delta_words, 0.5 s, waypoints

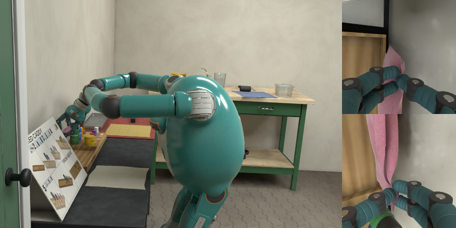R -484 492 1873, -56 83 0, -83 -56 0, 0, tips 0 -13 144, 12 0 145, -12 0 146. L -476 492 1687, -56 83 -9, -83 -56 0, 0, tips 0 5 143, 12 -8 145, -12 -8 145. Base. Camera 1461, 1 22 98, 100 -5 0

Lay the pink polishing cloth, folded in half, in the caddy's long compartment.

R left 6 down 5 away 1 tipaway 0t500506498i500496498m500493497 L left 6 down 5 away 2 tipaway 0t500496499i500503499m500505498 B500500500
